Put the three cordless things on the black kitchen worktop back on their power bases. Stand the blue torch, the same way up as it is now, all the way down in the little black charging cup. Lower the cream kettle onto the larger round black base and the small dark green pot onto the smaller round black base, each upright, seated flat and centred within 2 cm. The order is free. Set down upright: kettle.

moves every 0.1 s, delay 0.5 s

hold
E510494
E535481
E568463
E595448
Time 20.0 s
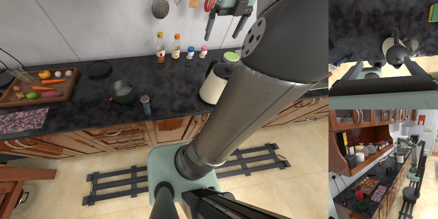C559 R556559369500600500599500515110e537518282 E491559

E606442
E597447
E568462
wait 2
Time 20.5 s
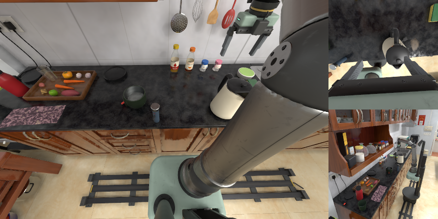C552 R587562349500600500600500491110e548520270 E505552

hold
hold
hold
hold
R501501500500500500460
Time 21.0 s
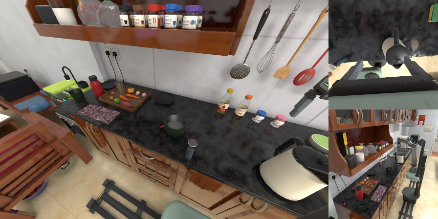C540 R623566309500600500590500457110e559525248 E525540

R508508503498500501500
R516516505496500502500
R524527505495500503500
R527534502494500503500
R526539497493500503500
R522539493493500503500
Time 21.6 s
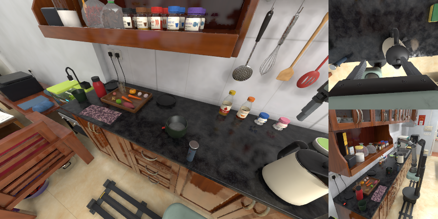C540 R625567309499600499590500456070e561525249 E526540

R515530491494500502500
R509521493496500501500
R503510496
R501503499500500500500
hold
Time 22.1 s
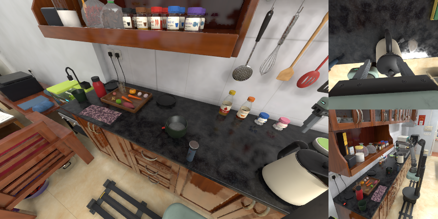C540 R638586308493599487590500456070e574530258 E526540

hold
R501512501
R502526502
R502536502
R501539502
R501536500
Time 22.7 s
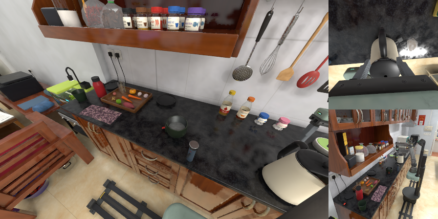C540 R641592306492598483590500456070e576531259 E526540

R500530498
R499521498
R500512499500500500460
R500505500500500500460
R500501500500500500460
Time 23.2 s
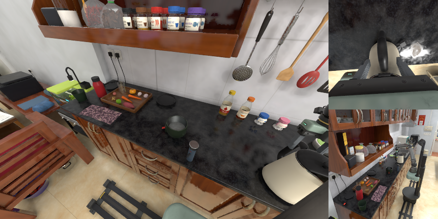C540 R642610307492598483590500456070e578533261 E526540

R500500500500500500470
hold
hold
R499497500
R498487502500502500500
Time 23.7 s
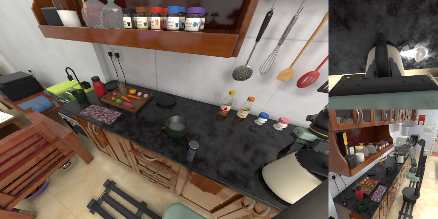C540 R641617307492598483590500456023e579533261 E526540

R495476506500504500500
R487472516499511501500
R479475527497517501500
R475484535498520501500
R474492534498521501500
R475496533498521501500
R474496534498521501500
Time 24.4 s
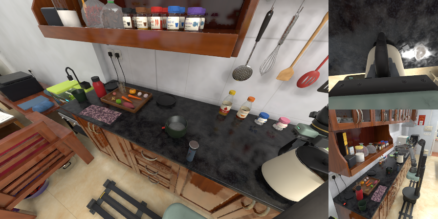C540 R639610310491599486586501448023e577532261 E526540

R473495534498521502500
R474496535498521502500
R474496535499521502500
R474495535499521502500
R474495534499521503500
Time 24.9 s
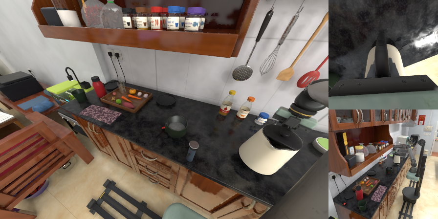C540 R625607330486599491557501417023e574533267 E526540

R474496534499521503500
R474495534499521503500
R474495534500521503500
R475495534500521503500
R475495534500521503500
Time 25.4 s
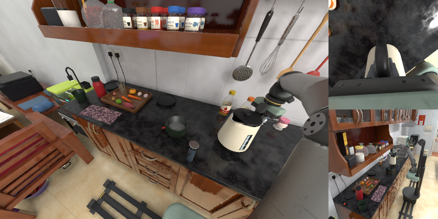C540 R611606350484599498517501401023e571536275 E526540

R475495535500521503500
R474495535501521503500
R474495535501521503500
R475495534501521503500
R476495534501521502500
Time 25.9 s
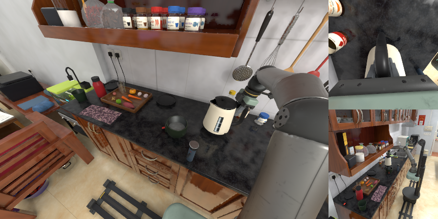C540 R597606369484599505474500403023e567540285 E526540

R476495534502521502500
R475494535502521503500
R476494534502520503500
R480494528503517502500
R485494520503512501500
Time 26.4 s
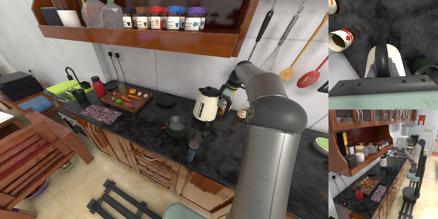C540 R583606389488599510436500423023e561547297 E526540

R493493510503506502500
R499494504
hold
R500494500
hold
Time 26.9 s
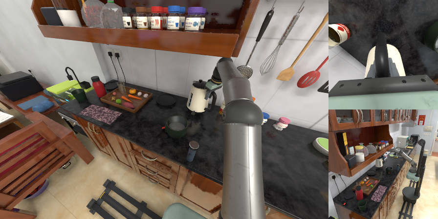C540 R571606405492599514413500450023e555559309 E526540

B500501500
R500494501504500502500 B500507500
B500518500
B500531500
B500543500
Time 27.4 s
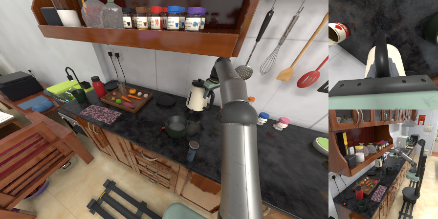C540 R571606406492599514413500451023e556560310 E526540

B500552499
B500558499
R500495500504500502500 B500561499
B500561499
B500558499
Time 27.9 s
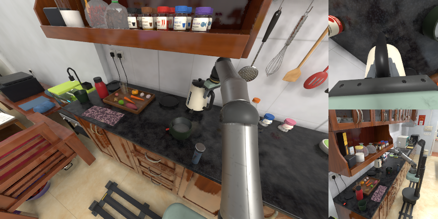C540 R571606406491598515413500451023e555559310 E526540

B500553500
B500545500
B499534500
B499522500
R501494499 B501510500
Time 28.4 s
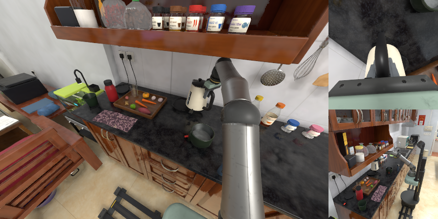C540 R571606406491598516413500451023e556558309 E526540

hold
hold
hold
hold
hold
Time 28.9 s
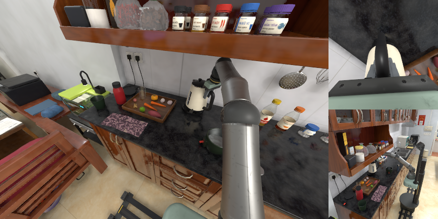C540 R571606406491598516413500451023e556558308 E526540

hold
R495499504
R490504508
R491508508
R496508504
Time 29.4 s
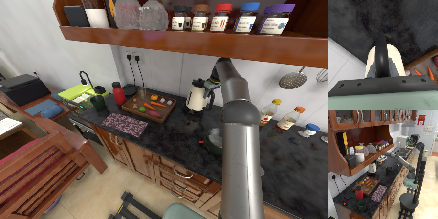C540 R571606406491598516413500451023e556558309 E526540

R499506501
R499502500
R499498500
hold
hold
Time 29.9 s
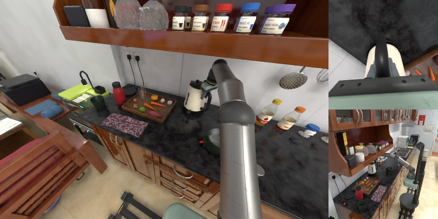C540 R568611409491598516413500452023e554561311 E526540

R500501500500500500540
R500501500500500500540
R500501500500500500540
hold
hold
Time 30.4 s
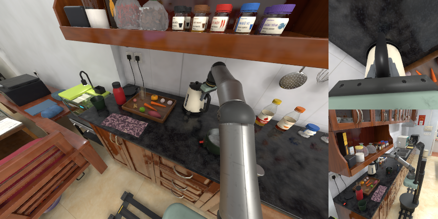C540 R568612409491598517413500451023e554560310 E526540

hold
R503500494497500499500
R510500483491500496500
R515501473487500493500
R517501469485500491500
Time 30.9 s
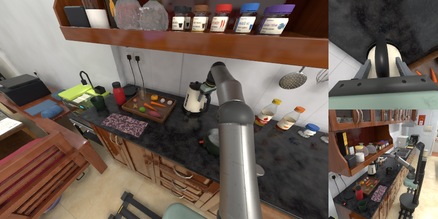C540 R568613409491598517413500451066e554560311 E526540

R518499467483500490500
R519499467483499491500
R517493469483497491518
R515483473484494490500
R511477475485490490500
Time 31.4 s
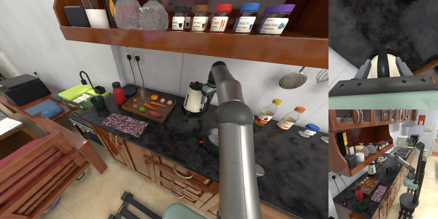C540 R574613399501600500413500451066e553560311 E526540

R507472471487487491500
R501480463489490492500
R496496453492496494500
R494509448495501496500
R493512446496502497500
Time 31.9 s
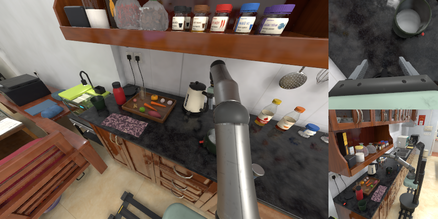C540 R582606382520594471418500443084e550561311 E526540

R493512446496502497500
R492512446495502497500
R493510446495501496500
R495508446495498496500
R497506445495495496500
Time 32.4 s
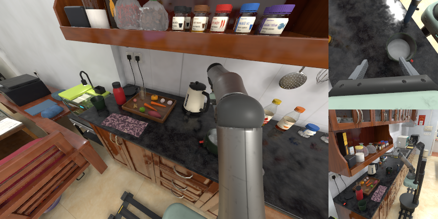C540 R581605357532586461422500437084e541542293 E526540

R498504446495492495500
R500501447495488494500
R502498447494484494500
R503496454494484495500
R503496467496487496500
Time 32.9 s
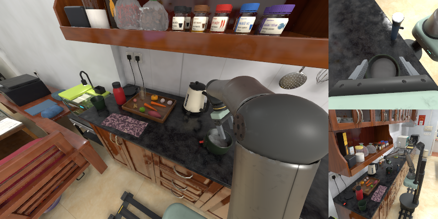C540 R578610326539580454424500435084e539530271 E526540

R502497481497492497500
hold
R500500499
R500500500500500500500
hold
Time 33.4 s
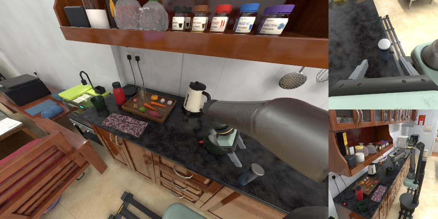C540 R579609301558571460443500418084e544523245 E526540

R503504499
R509512496
R515519492
R519524490
R519523489
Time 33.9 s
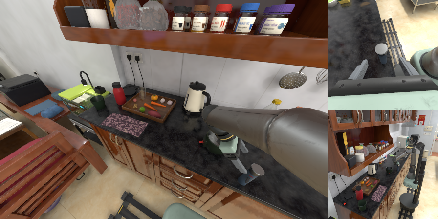C540 R579609299560570461446500416084e545523243 E526540

R516519490
R512514493
R508509495
R504504497
hold
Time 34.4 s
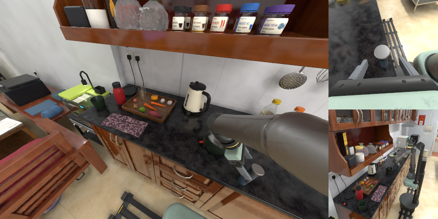C540 R587619294560569461446500416084e545523246 E526540

hold
R500500500500500500460
R500500500500500500460
R500500500500500500460
R500500500500500500460
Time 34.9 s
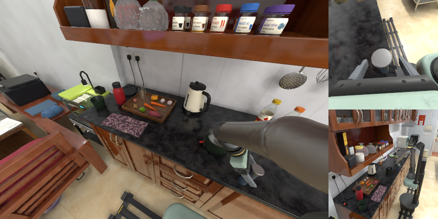C540 R591624292560570461446500416084e545524247 E526540

R500500500500500500460
R500500500500500500490
R500498500500500500490
R500488500500500500490
R500475500
R500465500
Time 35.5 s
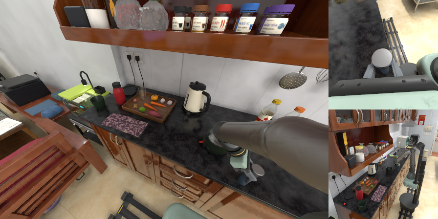C540 R591624292560570461446500416035e545524247 E526540

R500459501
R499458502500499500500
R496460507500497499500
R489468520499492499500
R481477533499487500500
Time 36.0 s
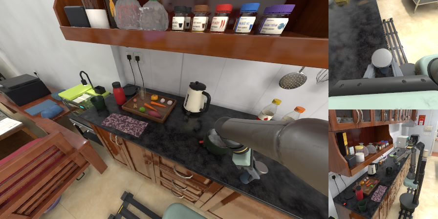C540 R591614292560570461446500416035e547523240 E526540

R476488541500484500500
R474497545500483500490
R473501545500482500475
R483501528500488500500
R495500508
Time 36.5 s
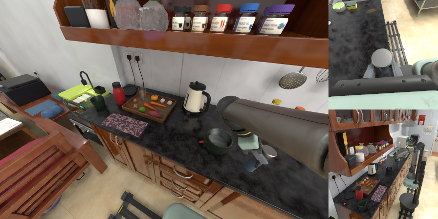C540 R586595300564570469456500410033e548523234 E526540

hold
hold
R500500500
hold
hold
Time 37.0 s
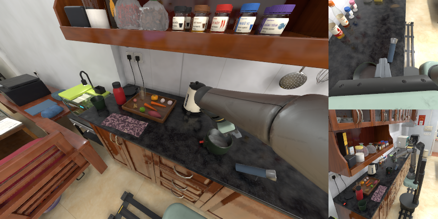C540 R576594318570570484479500402000e544523242 E526540

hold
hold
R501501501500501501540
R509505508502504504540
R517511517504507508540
